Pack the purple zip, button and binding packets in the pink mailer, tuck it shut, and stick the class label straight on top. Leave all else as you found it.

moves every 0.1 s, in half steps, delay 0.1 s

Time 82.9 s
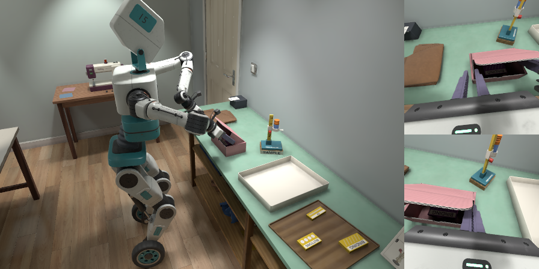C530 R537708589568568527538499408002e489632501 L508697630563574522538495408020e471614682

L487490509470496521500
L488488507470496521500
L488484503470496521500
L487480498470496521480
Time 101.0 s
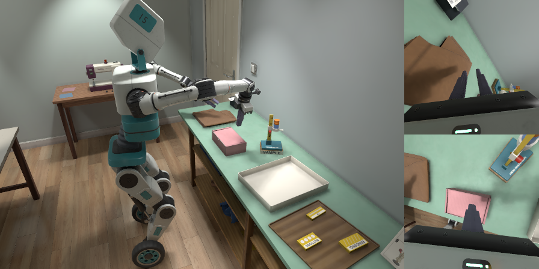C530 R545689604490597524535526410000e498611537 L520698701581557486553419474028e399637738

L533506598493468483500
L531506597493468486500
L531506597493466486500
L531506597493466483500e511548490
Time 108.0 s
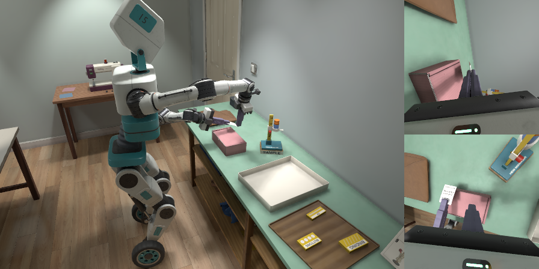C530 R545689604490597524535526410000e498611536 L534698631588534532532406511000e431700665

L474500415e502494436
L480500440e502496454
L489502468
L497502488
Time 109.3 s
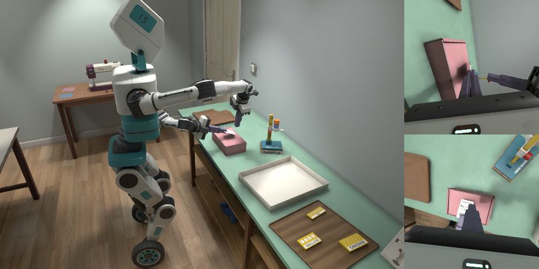C530 R542693608490596524534526410000e499611538 L528702611588534533532406512000e430699650

R481538531 L501526503
R487542523500502500500 L500518500
R490546515e502514514 L500510500
R496548509 L500504500
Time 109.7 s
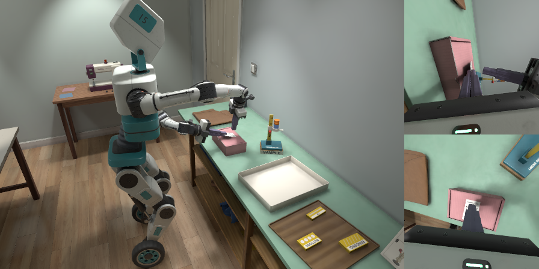C530 R539702614491597524532526409000e500615541 L528707611588534533532406512000e429700651

R498548504
R500538500
R500526500
R500516500
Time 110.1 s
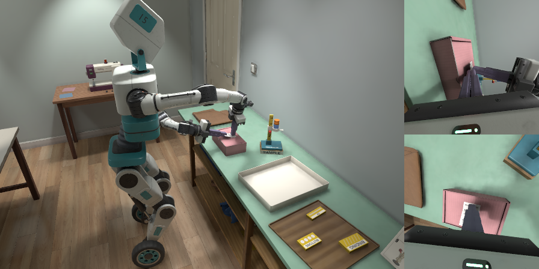C530 R538711615491597524533526409000e500619543 L528708611588534533532406512000e429700651

R500512500
R500512500
hold
hold
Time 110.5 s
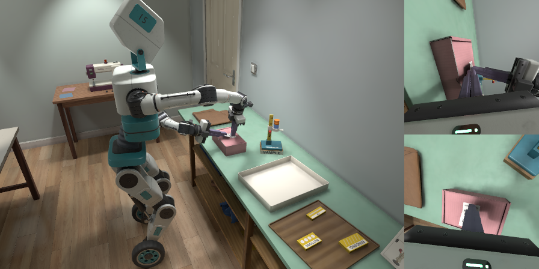C530 R538711615491596525533526409000e500620543 L528708611588534533532406512000e429700651

L498498499500500500512
hold
L498494499
L498494499
L495496497
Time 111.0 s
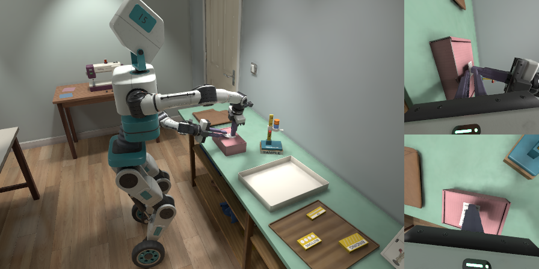C530 R538711615491597525532526409000e500620543 L528707611588534533532406512012e429700651

R500512500500500500500 L487496494
L476496491e496500498
L470498488e505498504
L481500493e517494510
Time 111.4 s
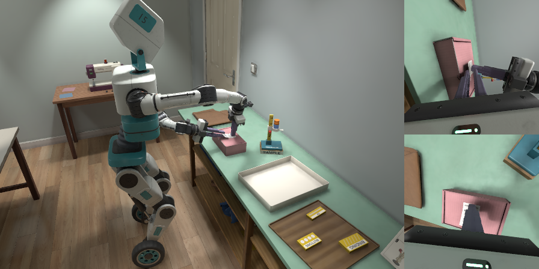C530 R538711615491596525533526409000e500620543 L524706609588534533532406512012e428700651

Le528490516
L502500501499500502538e532486516
L490492497497500507500e521490503
R500510500 L477482491495500515500e508496488
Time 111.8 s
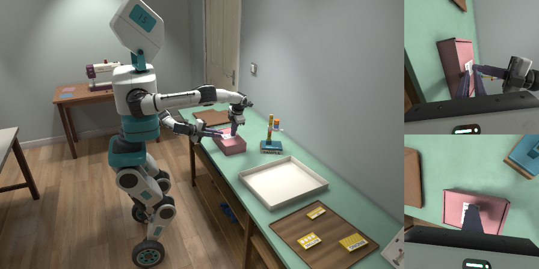C530 R538711615491597525533526409000e500620543 L522706609588535533533406512012e433698654

R500504500 L476470491491498523500e506494474
R498496499 L481462493489498528500e513488464
R489490495 L487466496490500526500
R477488491 L489476495493500519500
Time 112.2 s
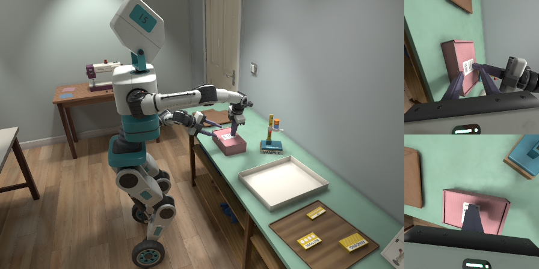C530 R538711615491597525532526409000e500619543 L517699607580552530548414518050e435697650

R476494491 L493488497
R476506491 L498496499
R483514494 L500500500500500500500
R493516497
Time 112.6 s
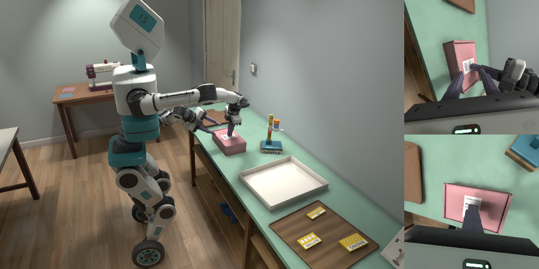C530 R533711613491597525533526409000e500616539 L516696606577557529553418520050e436696646

R498512499
hold
R498504499 L502502501
R496498498
R487492496
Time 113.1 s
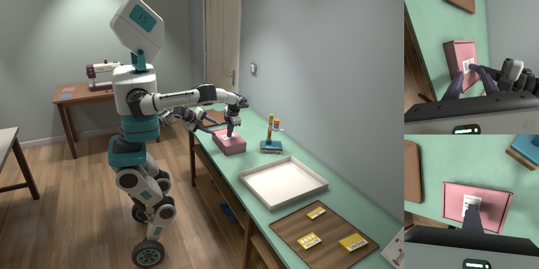C530 R533711613492596525533526409000e500616538 L515696606577557529553418520050e436695646

R477488491
R476492491
R476504491
R483514494
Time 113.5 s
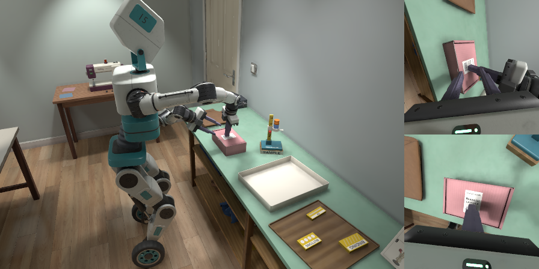C530 R528710611491597525532526409000e499614535 L516696606577557529553418520050e436696646

R493516497
R498512499
hold
R498498499
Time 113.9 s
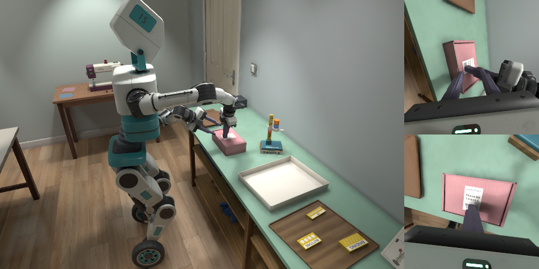C530 R526712610492597525533526409000e499614534 L516696606577557529553418520050e436695646

R501484498500500500540
R507464490500500500540
R513446477500500500540
R524442458500500500540
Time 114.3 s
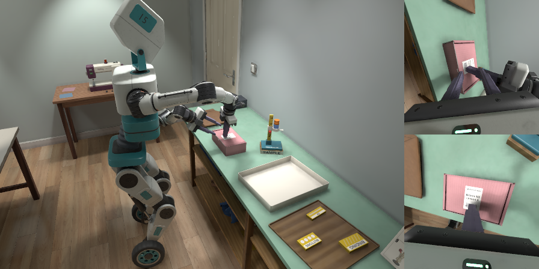C530 R527708609492597525532526409000e498612533 L516696607577557529554418520050e436696646

R536446439499500502540
R542448431499500502528e486482460
R542450431
R533462445
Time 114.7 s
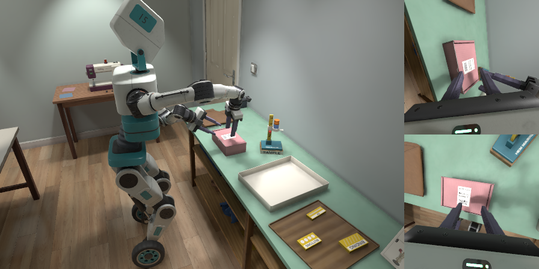C530 R534696597491597525532526409060e496607524 L516696606577557529553418520050e436695646

R524476463
R513488482
hold
R501500498
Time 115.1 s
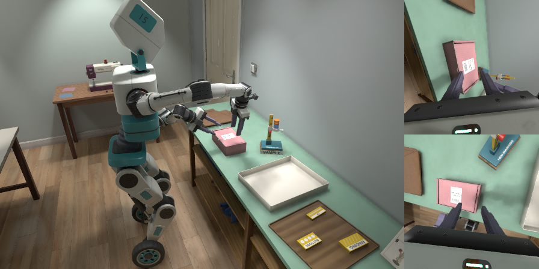C530 R539689589491597525532526409060e494606520 L516696606577557529553418520050e436695646

hold
hold
hold
hold
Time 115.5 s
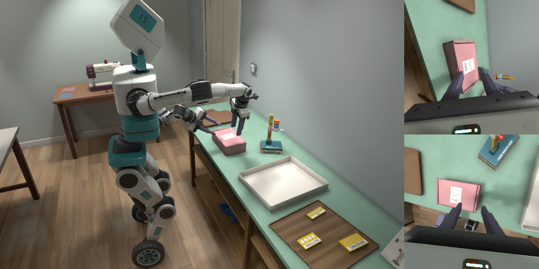C530 R539689588491597524532526409060e494606520 L516696606577557529553418520050e436695646

hold
hold
hold
hold
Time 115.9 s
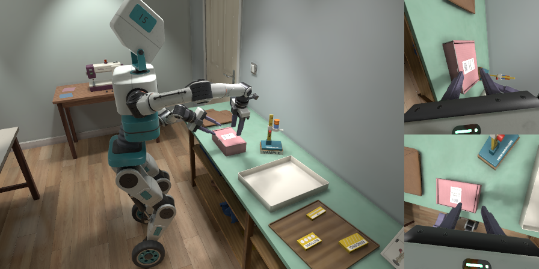C530 R539689588491597524532526409060e494606520 L516696606577557529553418520050e436695646

done
